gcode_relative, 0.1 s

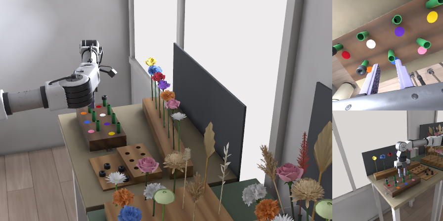R 633 392 120, -2 2 -100, 1 -100 -2, 32. Camera 679 -1294 927, 13 88 -45, 99 -14 1

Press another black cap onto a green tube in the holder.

G91 G1 X3.7 Y-22.7 Z-0.2
